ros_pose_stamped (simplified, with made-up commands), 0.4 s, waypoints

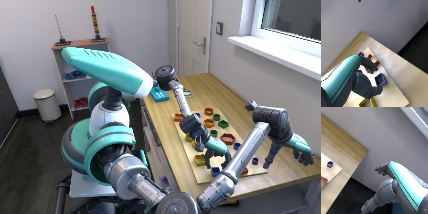R 591 -350 194, 0 0 -100, 100 -1 0, 96, tips 15 -12 123, 21 106 124, 4 106 125, -13 107 122, -28 104 102. L 459 -187 58, 0 -1 -100, -97 26 0, 41, tips 15 -19 124, 23 -75 126, 6 -75 125, -10 -40 66, -21 -39 59. Base. Camera 116 -746 696, 20 84 -50, 97 -25 -5
right_pose: {position: {x: 0.5913, y: -0.3496, z: 0.1936}, orientation: {x: -0.710, y: -0.704, z: -0.001, w: 0.001}}
right_gripper: {position: 0.0960}
right_thumb: {thumb_x: 0.0149, thumb_y: -0.0120, thumb_z: 0.1231}
right_index: {index_x: 0.0211, index_y: 0.1056, index_z: 0.1242}
right_middle: {middle_x: 0.0039, middle_y: 0.1063, middle_z: 0.1253}
right_ring: {ring_x: -0.0125, ring_y: 0.1067, ring_z: 0.1216}
right_little: {little_x: -0.0281, little_y: 0.1044, little_z: 0.1022}
left_pose: {position: {x: 0.4593, y: -0.1873, z: 0.0576}, orientation: {x: 0.609, y: -0.793, z: 0.002, w: 0.002}}
left_gripper: {position: 0.0412}
left_thumb: {thumb_x: 0.0149, thumb_y: -0.0188, thumb_z: 0.1245}
left_index: {index_x: 0.0234, index_y: -0.0749, index_z: 0.1256}
left_middle: {middle_x: 0.0061, middle_y: -0.0752, middle_z: 0.1251}
left_ring: {ring_x: -0.0100, ring_y: -0.0399, ring_z: 0.0661}
left_little: {little_x: -0.0213, little_y: -0.0389, little_z: 0.0592}
base: {forward: 0.0000, left: 0.0000, turn_left: 0.000}

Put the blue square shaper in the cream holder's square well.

right_pose: {position: {x: 0.5913, y: -0.3495, z: 0.1937}, orientation: {x: -0.710, y: -0.704, z: -0.001, w: 0.001}}
left_pose: {position: {x: 0.4582, y: -0.1860, z: 0.0338}, orientation: {x: 0.609, y: -0.793, z: 0.002, w: 0.003}}
left_gripper: {position: 0.0338}
left_thumb: {thumb_x: 0.0149, thumb_y: -0.0243, thumb_z: 0.1245}
left_index: {index_x: 0.0234, index_y: -0.0699, index_z: 0.1256}
left_middle: {middle_x: 0.0061, middle_y: -0.0717, middle_z: 0.1251}
left_ring: {ring_x: -0.0100, ring_y: -0.0400, ring_z: 0.0657}
left_little: {little_x: -0.0210, little_y: -0.0389, little_z: 0.0586}
